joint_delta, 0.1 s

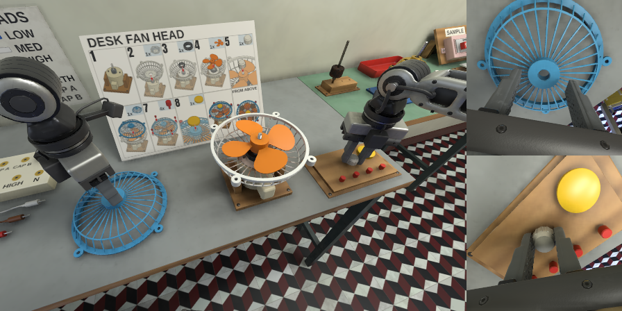R joints 84 53 -92 91 -94 83 -133, 481 -288 30, 0 0 -100, -16 -99 0, 26. L joints 120 67 -125 130 94 -78 20, 331 259 82, 0 0 -100, -63 -78 0, 57. Torso joints 362. Base. Head 2 47. Camera 120 3 415, 68 3 -73, 4 -100 0

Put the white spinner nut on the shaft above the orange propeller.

R524502512512514531493492 B500500500 E499500
